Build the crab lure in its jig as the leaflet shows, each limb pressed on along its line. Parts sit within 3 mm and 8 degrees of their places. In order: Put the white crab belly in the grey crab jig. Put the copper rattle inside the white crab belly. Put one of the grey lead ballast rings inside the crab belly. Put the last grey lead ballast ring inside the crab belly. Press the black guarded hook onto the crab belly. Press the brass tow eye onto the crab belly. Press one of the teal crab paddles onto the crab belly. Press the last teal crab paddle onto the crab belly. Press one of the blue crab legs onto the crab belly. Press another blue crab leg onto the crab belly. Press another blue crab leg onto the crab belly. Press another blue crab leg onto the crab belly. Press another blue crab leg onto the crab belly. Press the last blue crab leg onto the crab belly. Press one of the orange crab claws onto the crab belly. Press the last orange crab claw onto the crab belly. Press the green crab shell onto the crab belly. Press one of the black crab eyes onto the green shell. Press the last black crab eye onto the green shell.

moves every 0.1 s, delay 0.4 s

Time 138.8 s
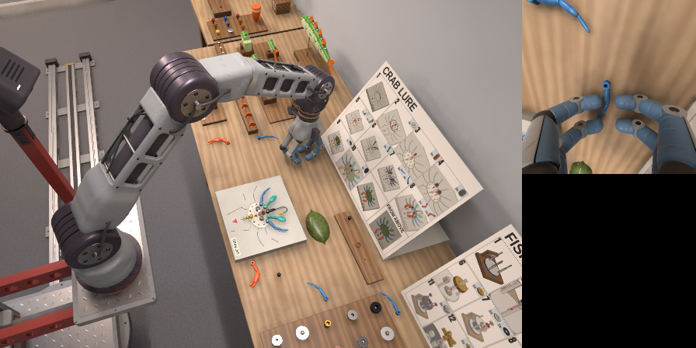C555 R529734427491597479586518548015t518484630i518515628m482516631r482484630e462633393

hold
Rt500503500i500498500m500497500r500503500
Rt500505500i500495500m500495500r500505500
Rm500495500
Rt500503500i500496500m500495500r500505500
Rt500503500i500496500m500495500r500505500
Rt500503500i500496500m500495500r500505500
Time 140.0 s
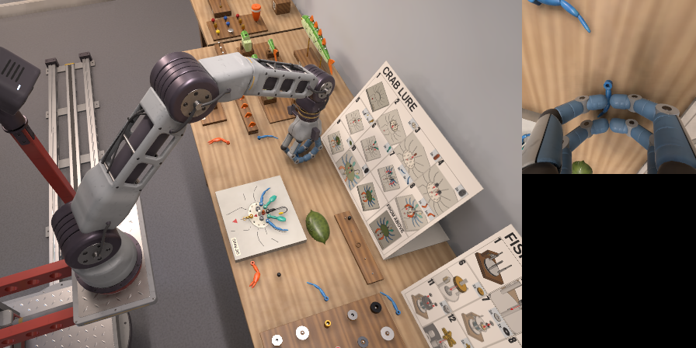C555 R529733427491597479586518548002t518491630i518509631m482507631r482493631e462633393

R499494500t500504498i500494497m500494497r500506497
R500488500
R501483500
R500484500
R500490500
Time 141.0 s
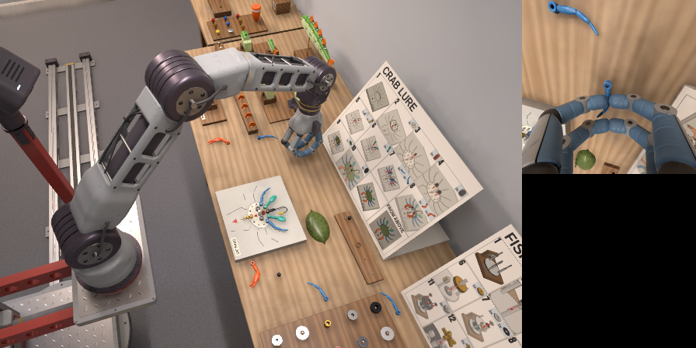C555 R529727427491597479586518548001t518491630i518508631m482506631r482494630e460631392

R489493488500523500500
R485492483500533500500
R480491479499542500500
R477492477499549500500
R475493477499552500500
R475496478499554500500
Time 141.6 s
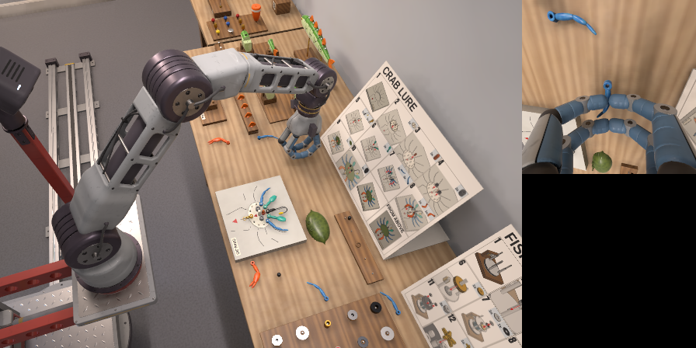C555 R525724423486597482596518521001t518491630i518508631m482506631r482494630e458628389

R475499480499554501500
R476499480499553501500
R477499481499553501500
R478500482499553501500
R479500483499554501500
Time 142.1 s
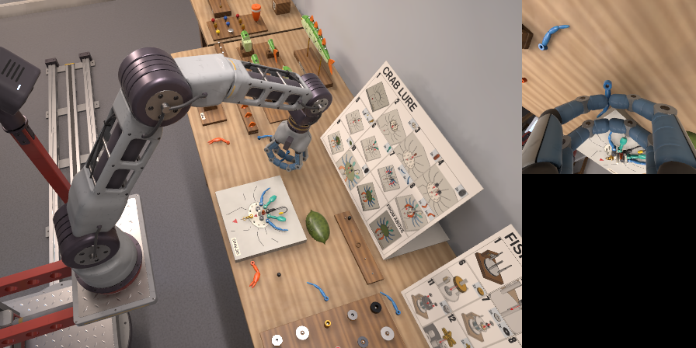C555 R513722413477597499577517439001t518491630i518508631m482506631r482494630e450619377

R480500484499553501500
R482500484499553501500
R483501484499553501500
R485502484499553501500
R486504484499552501500
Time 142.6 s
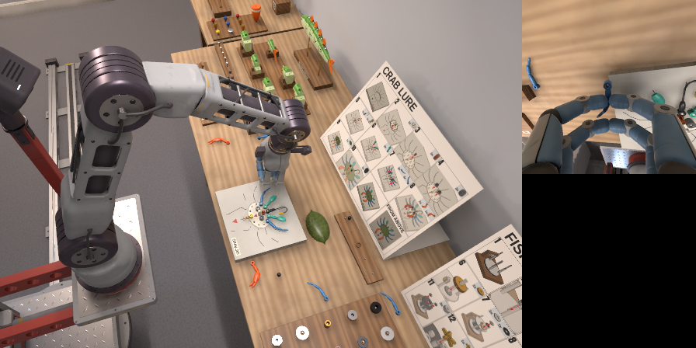C555 R502722404483597517497517401001t518491630i518508631m482506631r482494630e437610366

R489505485500547501500
R491505487500540500500
R494505490500530500500
R495504493500520500500
Rt500503499i500493495r500505497
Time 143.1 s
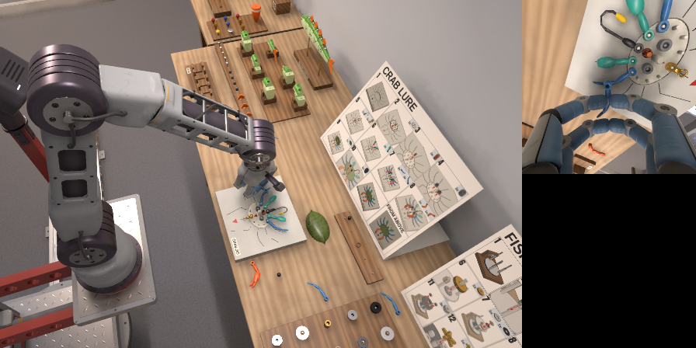C555 R496723396501597524421516440001t518491630i518508631m482506631r482494630e423605360

R499500499499503500500
hold
R500500500
hold
R501501500501501500500
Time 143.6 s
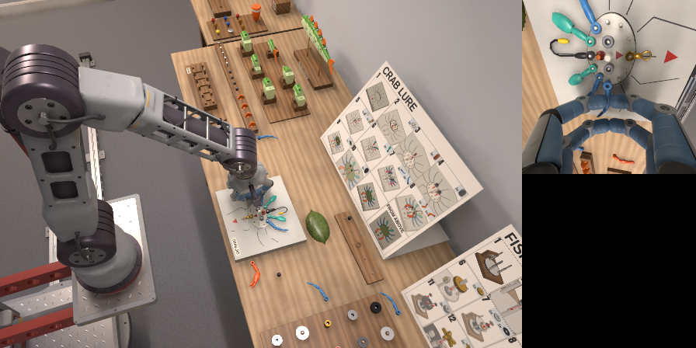C555 R494725393508597523407516468001t518491631i518508631m482506631r482494630e418603358

R501501500501502501500
R501502500501502501500
R501502500
R501503500
R500503500
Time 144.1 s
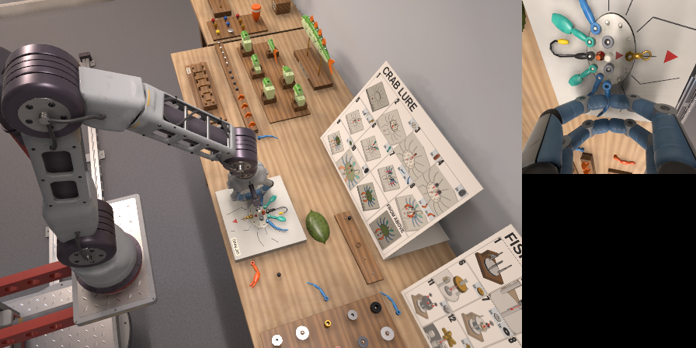C555 R494725393508597523406515469001t518491631i518508631m482506631r482494630e419604358

R500504500
R500504500
R500504500
R500503500
R500504500
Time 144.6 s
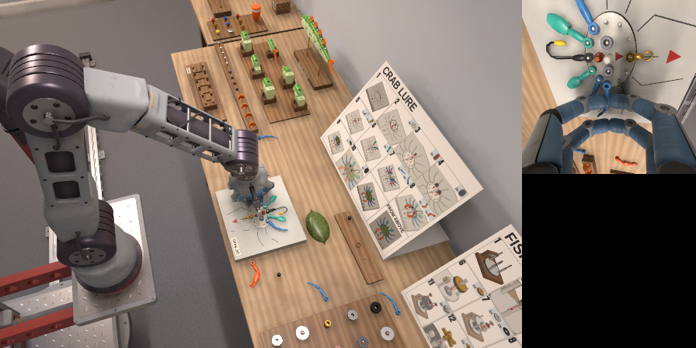C555 R494726393508597523406515470001t518491631i518508631m482506631r482494630e420604359

R500504500
R500505500
R500500500i500494497
hold
hold
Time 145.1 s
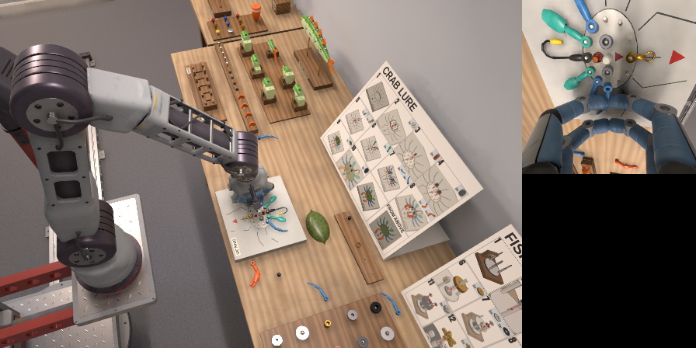C555 R494728394508597523406515470000t518491630i518507630m482506631r482494630e421604359

hold
hold
hold
Ri500495498m500496498r500504498
R500499499t500501499i500498499m500498499r500502499
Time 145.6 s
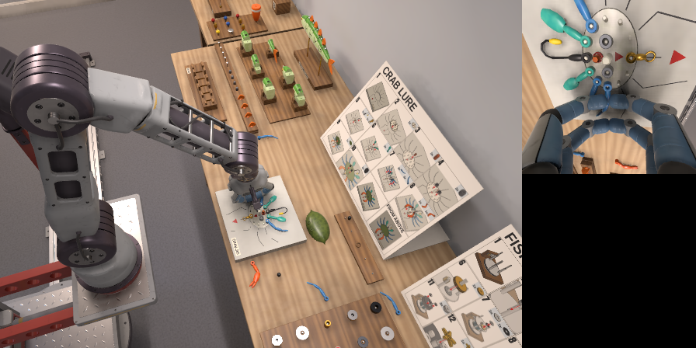C555 R494728394508597523406515470000t518491631i518507630m482506631r482494630e421604359

R500499500499501500500t500499500i500501500m500501500r500499500
R500499500498501500500
R500499500498501500500t500499500i500501500m500501500r500499500
Rt500499500i500501500
R500500500t500497500i500503500m500504500r500496500
Rt500495500i500506500m500507500r500493500
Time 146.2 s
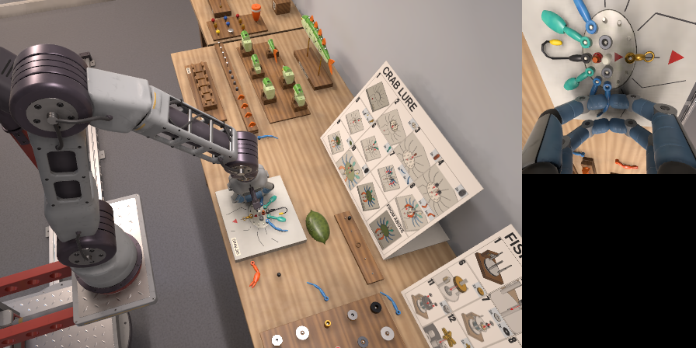C555 R494728393508597522406515471002t518490631i518508631m482507631r482493631e421604359

Rt500505500i500496500m500496500r500504500
Ri500495500m500495500r500505500
hold
Rt500501499i500499499m500499499r500501499
Rt500502497i500495496m500496497r500503497
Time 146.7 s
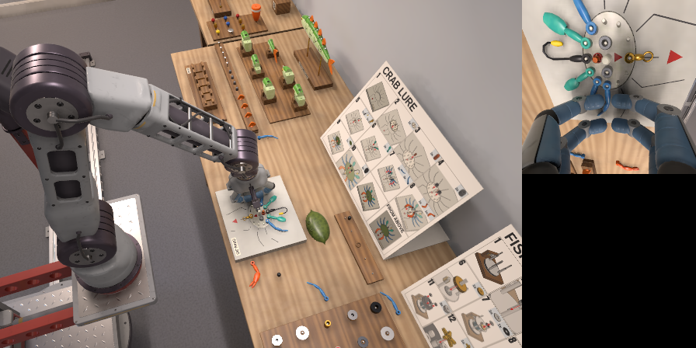C555 R494727393508597521405514471008t518488631i518512631m482511631r482489631e420604359

Rt500504496i500493495m500495496r500505496
Rt500504497i500494496r500505497
Ri500494497
hold
hold
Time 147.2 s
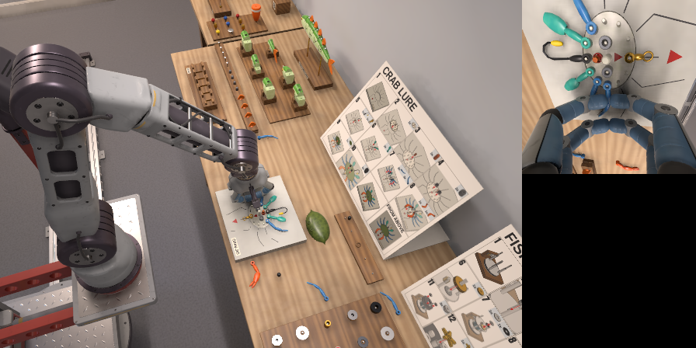C555 R494727393508597521405514471002t518491631i518509631m482506630r482493630e420604359

R500501501
hold
R500502501
R500503500
R500504500
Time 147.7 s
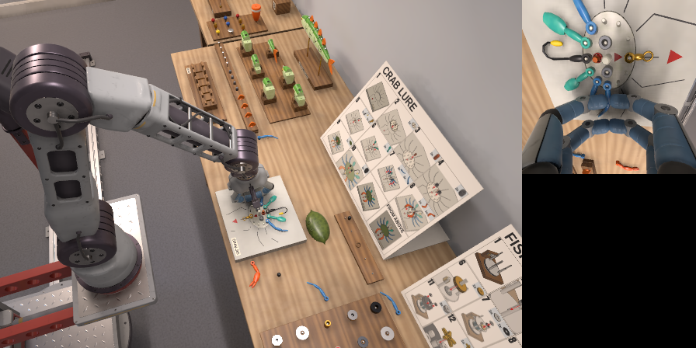C555 R494728393508597521405514471002t518491631i518509631m482506630r482494629e421604359

R500504500
hold
R500499500
R500499500
hold
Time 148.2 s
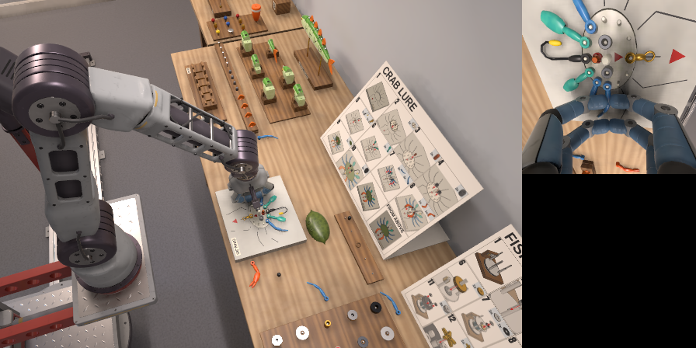C555 R494728394509597521405515471001t518491630i518508630m482506630r482494629e421604359

hold
hold
hold
Rt500502499i500497499m500498499r500502499
Rt500500499i500499500m500499500r500501500
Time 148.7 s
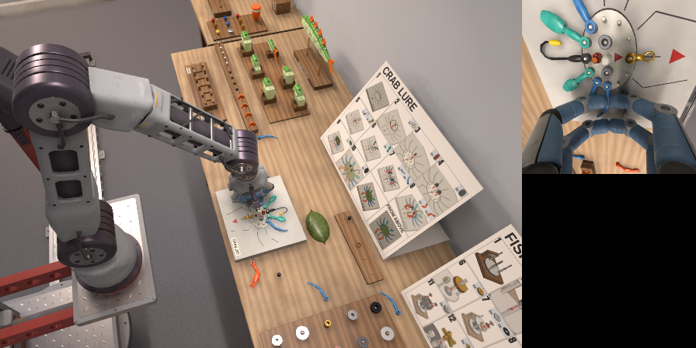C555 R494728394508597521405514471001t518491631i518508631m482506630r482494629e421604359

Rt500499500i500501500m500501500r500499500
Rt500499500
Rt500498500i500502499m500501499r500499499
Ri500502500m500501500r500499500
Rt500495500i500505500m500505500r500495500
Rt500496500m500506500r500494500
Ri500504500m500506500r500495500
Rm500503501r500497501
Rm500502501
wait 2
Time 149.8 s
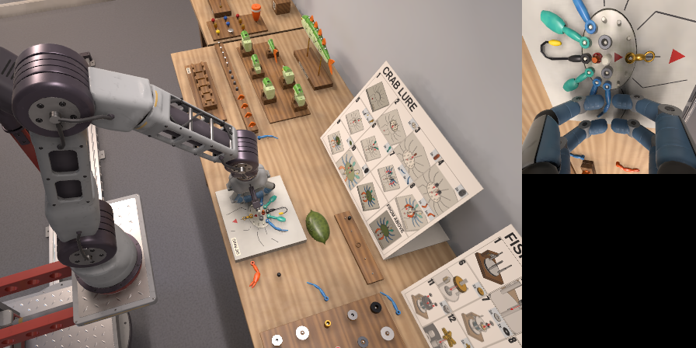C555 R494728394508597521405514471012t518486630i518513630m482512630r482488629e421604359

R500499500
R500496500
R500493500
R500490500
R500488500
R502489498499499501500t500499500i500502500m500502500r500498500
R504492494
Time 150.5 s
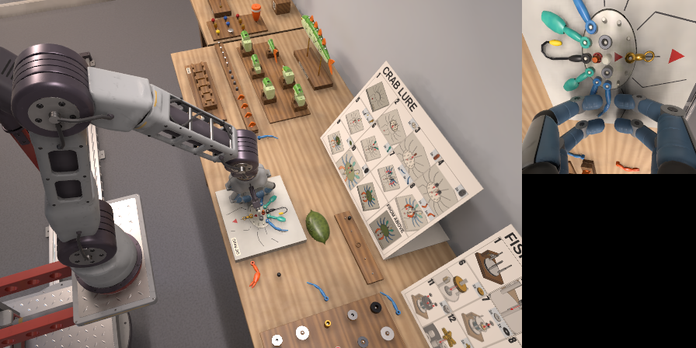C555 R494727394508597521405514471014t518485630i518515630m482515631r482486630e420604359

R509494487499499502500
R514493479499498503500
R521493469498497505500
R526493460497496506500
R531495453497495506500
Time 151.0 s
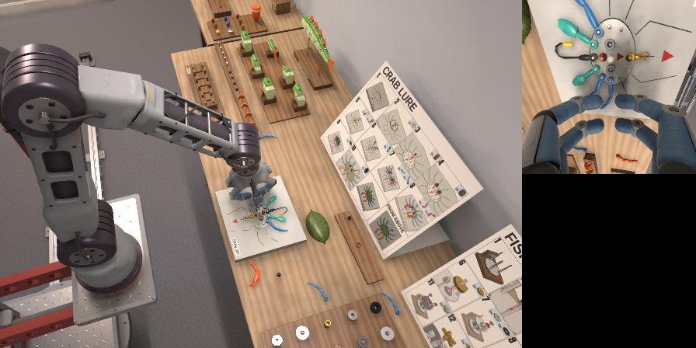C555 R495722392507598520406513470016t518484630i518516630m482516631r482484630e418603358

R534498449496495506500
R535500447496495507500
R535500446495495507500
R535500446495495507500
R534501448495495507500
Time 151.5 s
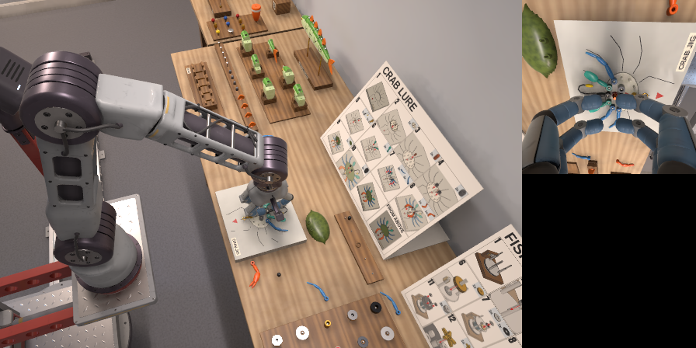C555 R507719374497599517407504463017t518484630i518517630m482516631r482484630e431607355

R533505451496495506500
R529509456496495505500
R524512463496496504500
R518514473497497504500
R513513481498498502500
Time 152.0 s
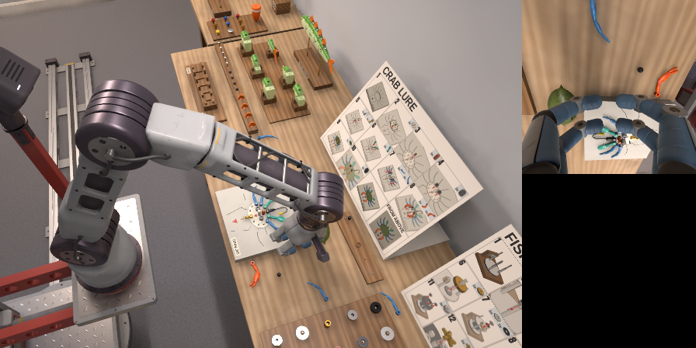C555 R524720347484598509411489456017t518484630i518517630m482516631r482484630e452616347

R508511488498499501500
R504506494
R501503498
R500501499500500500500
R500500500
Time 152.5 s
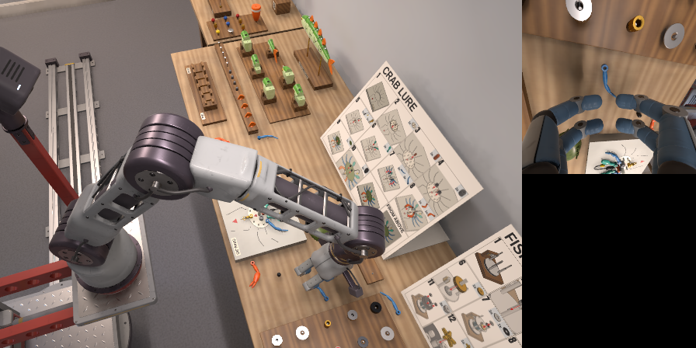C555 R534726331477597504414482452017t518484630i518517630m482516631r482484630e463624342

hold
hold
hold
R500501500
R500504499500499500500
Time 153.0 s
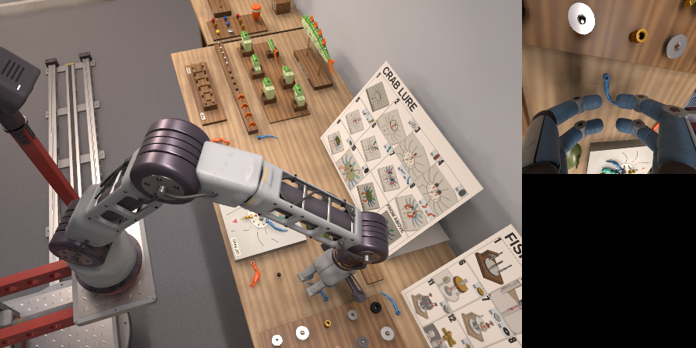C555 R534727330477597503414481452017t518484630i518517630m482516631r482484630e464625342

R499506499
R499506498
R499506499
R499506499500499500500
R499506499
R500506499
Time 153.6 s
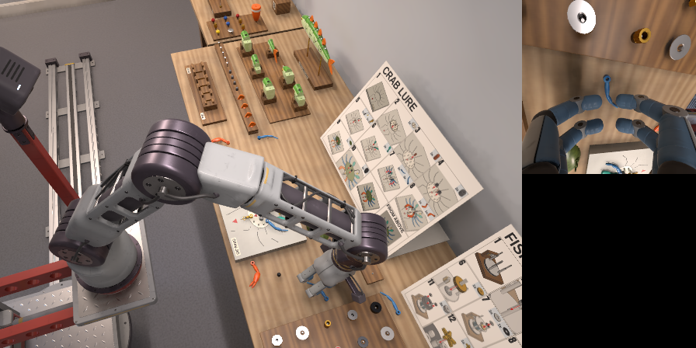C555 R534729330477597503415481451017t518484630i518517630m482516631r482484630e464625342

R501506500
R500505500
R500505500
R500505500
R500505500
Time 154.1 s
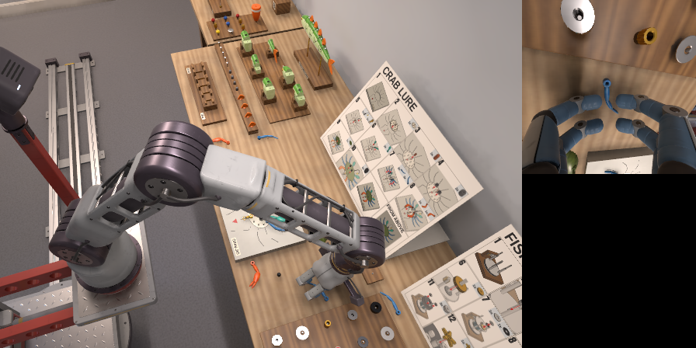C555 R534732330477597503415481450017t518484630i518517630m482516631r482484630e465626341

R500504500
R500500500t500499501
Rt500498502
hold
hold
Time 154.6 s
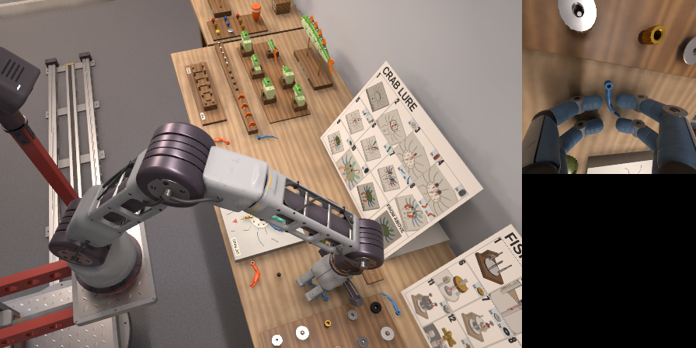C555 R534733330477597502415482450016t518485629i518517630m482516631r482484630e466627341

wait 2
Rt500500501i500499500m500499500r500501500
Rt500504501i500496500m500495500r500504500
Ri500495500r500505500
Rt500504500i500495500m500495500r500505500
Rt500503500i500495500m500495500r500505500
Rt500503500i500495500m500495500r500505500
Rt500503500i500495500m500495500r500505500
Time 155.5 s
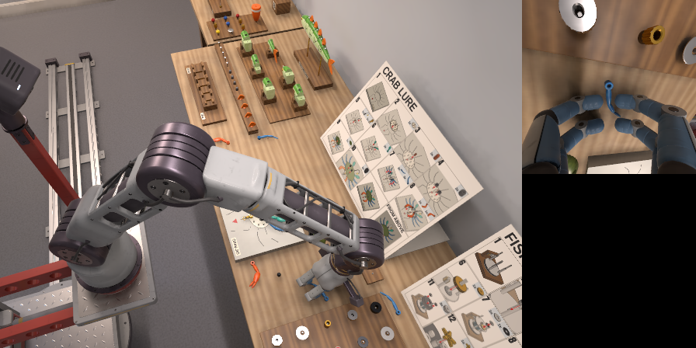C555 R534733330477597502415481450010t518488631i518514630m482513631r482487631e466627341

Rt500504500i500495500m500495500r500505500
Rt500500499i500498499m500498499r500501499
Rt500502498i500495497m500496497r500504497
Ri500495496m500496496r500504496
R500496500t500504498i500494497m500495497r500506497
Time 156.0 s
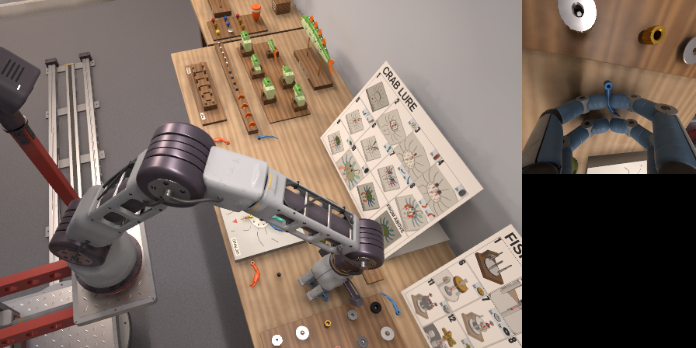C555 R534733330477597502415481450001t518491631i518508631m482507631r482493631e466627341

R500491500
R500485500r500505498
R500483500
R500486500
hold
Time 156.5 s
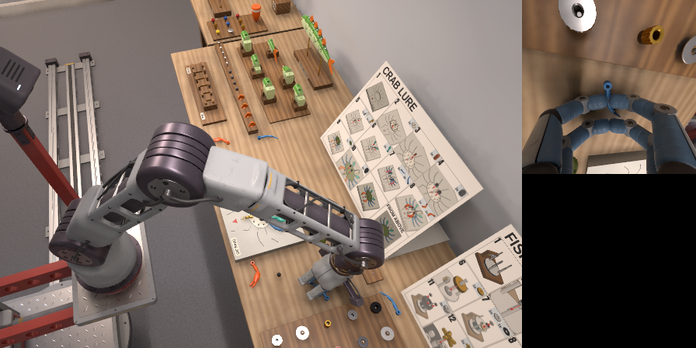C555 R534732330477597502415481450001t518491631i518508631m482506630r482494630e465626341

hold
hold
R497499502500494500500
R493497505501487500500
R488494509501477500500
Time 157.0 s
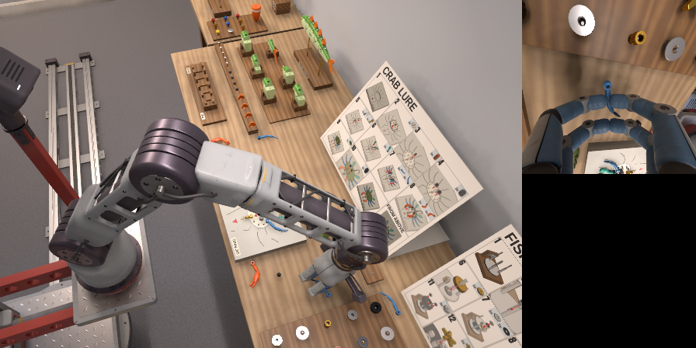C555 R534727330477597503415481450001t518491631i518508631m482506630r482494630e464625342

R484492511500468499500
R480491515500458499500
R477491516501451500500
R477494517501448501500
R477496517500447500500
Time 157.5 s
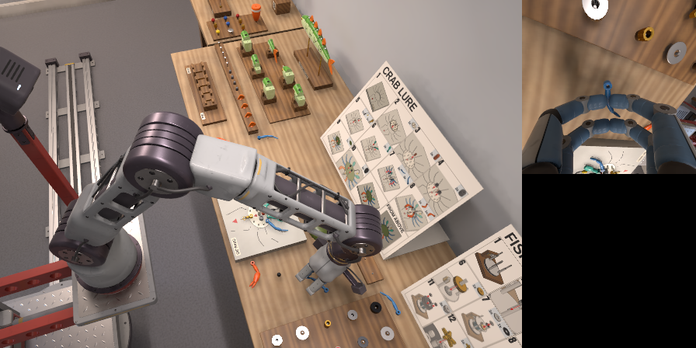C555 R530725333478597497433482428001t518491631i518508631m482506630r482494630e459621345

R479499517500447500500
R480499517501446500500
R482500517501447501500
R483500517501447501500
R485501518500447501500
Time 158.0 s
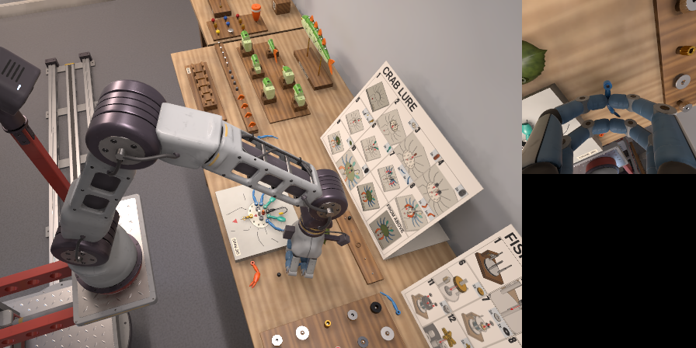C555 R519722340488597481513482402001t518491631i518508631m482506630r482494630e445612352

R486501519500447500500
R486502521500447500500
R487503521500448501500
R489505520500453501500
R491506517500460501500
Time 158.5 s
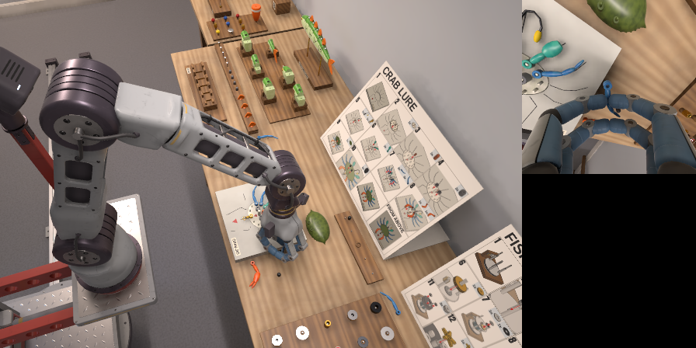C555 R512722349507597479586483452001t518491631i518508631m482506630r482494630e430606355

R493505513501470500500
R495504509501480500500
R498502505500490500500
R499501502
hold
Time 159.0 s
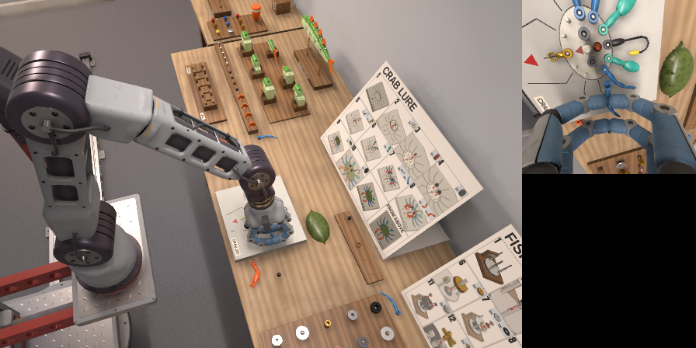C555 R507725359519597488596484524001t518491631i518508631m482506630r482494630e421604355

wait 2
R500501499
hold
R499502499
R499502500
R500503500
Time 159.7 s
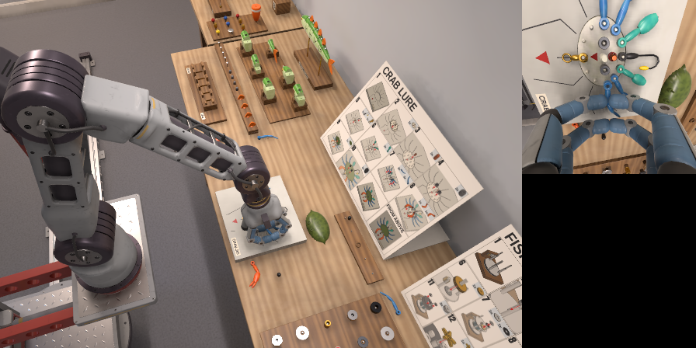C555 R506725360520597490593484532001t518491631i518508631m482506630r482494630e420604355

R500504500
R500504500
R500504500
R500504500
R500504500
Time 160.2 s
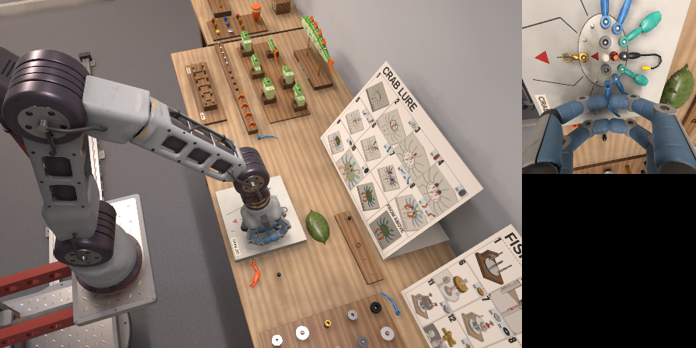C555 R506726360520597490593484532001t518491631i518508631m482506630r482494630e421604356

R500503500
R500504500
R500504500
R500505500
R500500500
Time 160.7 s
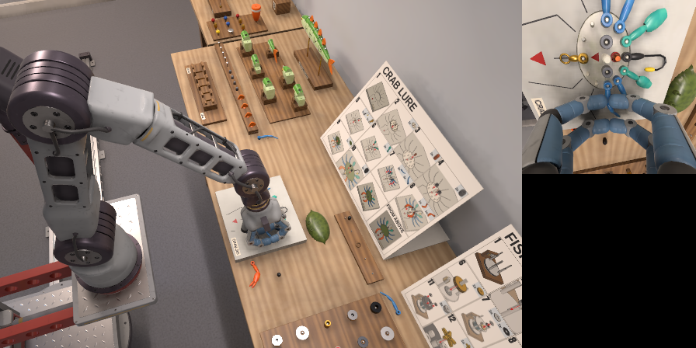C555 R506728360520597490593484532001t518491631i518508631m482506630r482494630e423604356

hold
hold
hold
hold
hold
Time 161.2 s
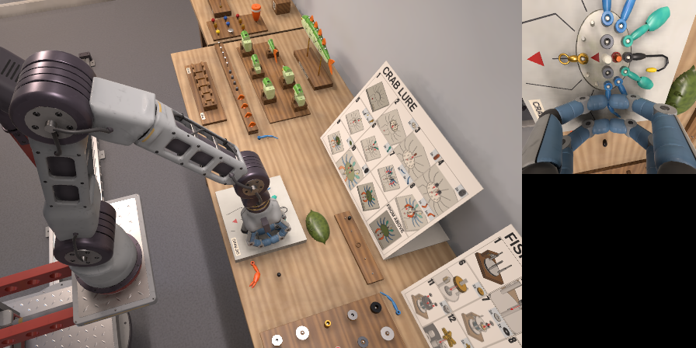C555 R506728360520598490593484532000t518491630i518508631m482506630r482494630e423604356

Rt500502499i500496498m500497499r500503499
R500500500t500501500i500499500m500499500r500501500
Rt500499500i500501500m500501500r500499500
hold
R500500500t500498500i500501500m500501499r500499499
Rt500498500i500502500m500501499r500499499
Rt500496500i500505500m500504500r500496500
Rt500496500i500506500m500506500r500493500
hold
Rt500498500
Rr500498501
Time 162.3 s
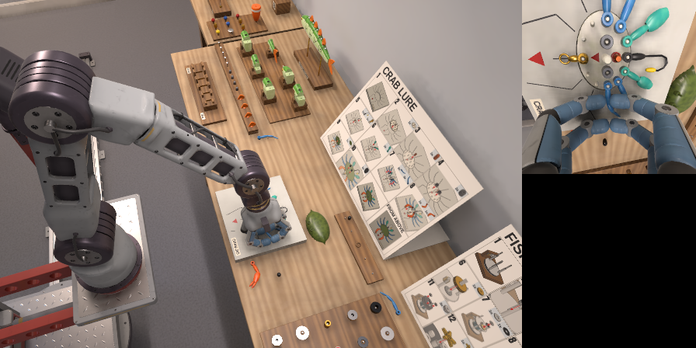C555 R506728360520598490593484532006t518488630i518510631m482509630r482492630e423604356

Rt500498501
hold
R500499500
R500498500
R500494500
R500491500t500501500
R500488500
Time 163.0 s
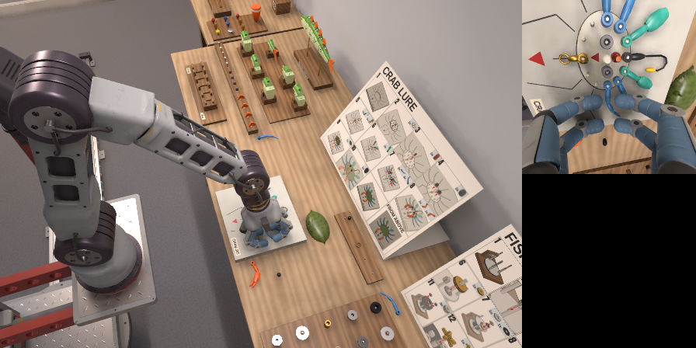C555 R506728360520598490593484532015t518485631i518515631m482514630r482485631e423604356

R500489501500499500500t500500499i500501500m500502501r500498500
R501491506499497501500
R501494512499494502500t500499500m500502500r500499500
R502494522499489503500
R503493532499484503500
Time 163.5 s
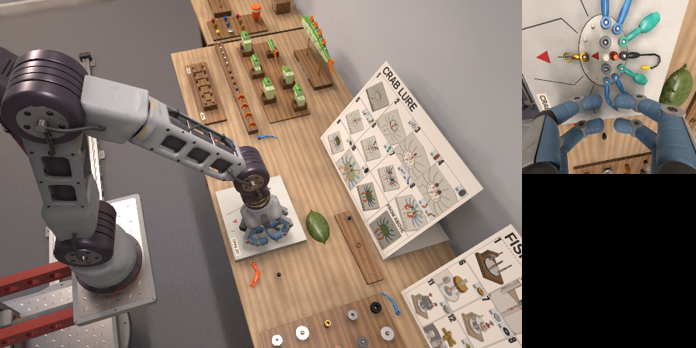C555 R506724360520597490593484532015t518485631i518515631m482514630r482485631e419604355

R504494545498478504500
R504495554497474505500
R504497561496471506500
R504499564496469506500
R504500566495468505500
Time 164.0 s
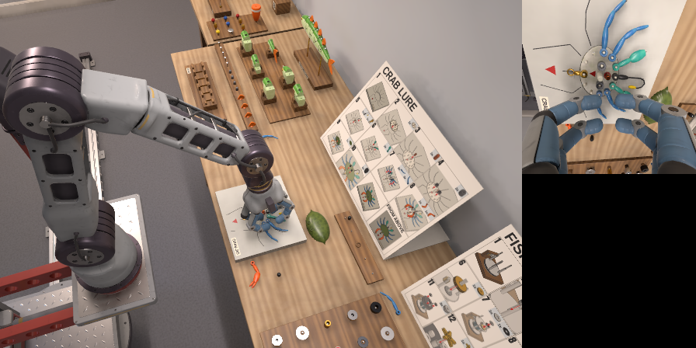C555 R507720373518598492584489552016t518484631i518516631m482516630r482484631e421604358

R503500567495468505500
R502500567494468504500
R502501567494468503500
R502502566494469502500
R501504563494470502500
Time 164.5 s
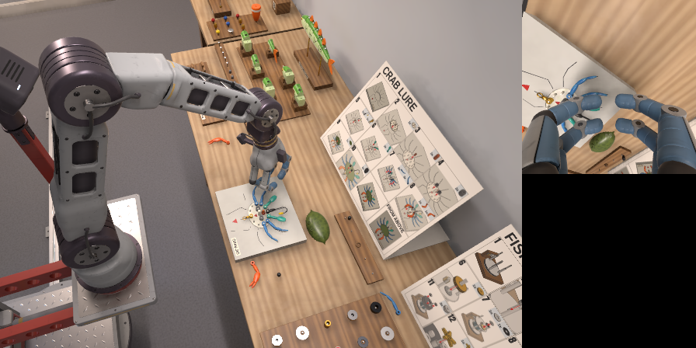C555 R508720405513599491547502588016t518484631i518516631m482516630r482484631e430608370

R500507556495473501500
R500511548496477500500
R500514536497483500500
R500514526498488500500
R500511516499492499500
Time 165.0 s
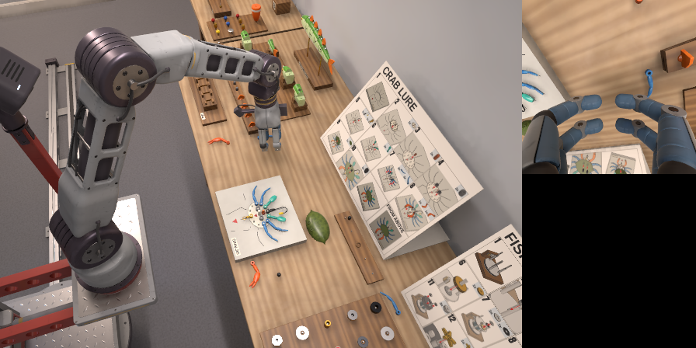C555 R509721437515598486496514599016t518484631i518516631m482516630r482484631e437616388

R500507510499495499500
R500503504
hold
hold
R500501500
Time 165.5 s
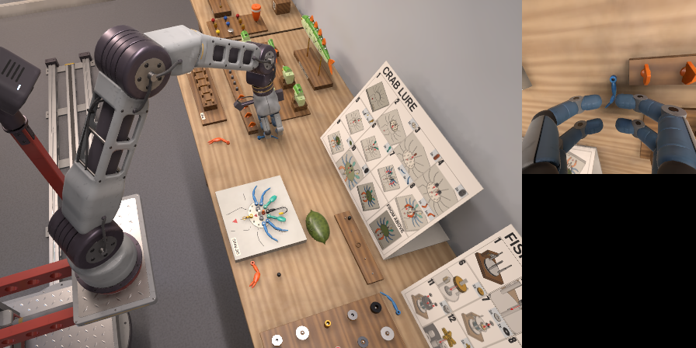C555 R508727449518597486476519595016t518484631i518516631m482516630r482484631e440621397

R500503500
R500505500501499500500
R500506500
R500506500501499500500
R500507500
R500506500
